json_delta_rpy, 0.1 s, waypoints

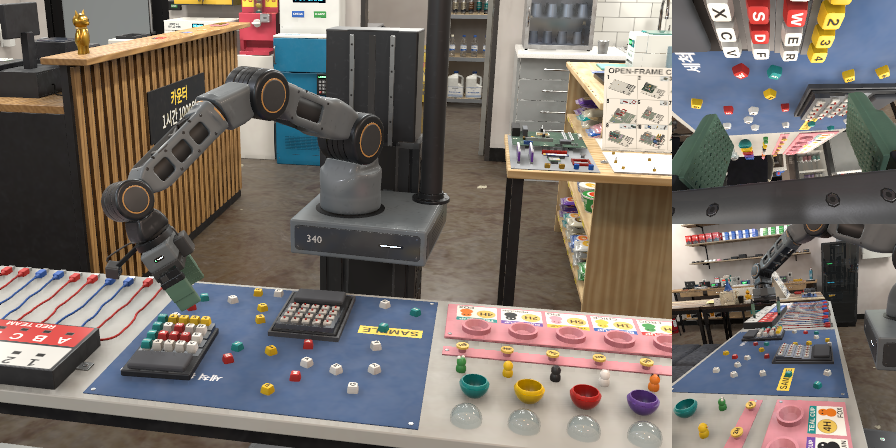R 564 -157 116, -19 46 -87, -92 -38 0, 94. Base. Camera 1700 434 651, -91 -26 -31, -28 96 0

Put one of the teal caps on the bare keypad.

{"arm": {"position": {"x": -15.2, "y": -6.2, "z": -4.9}, "rotation": {"roll": -0.1, "pitch": -0.1, "yaw": 0.1}, "grip": 0.57}, "base": {"forward": 0.2, "left": 0.0, "turn_left": 0.0}}
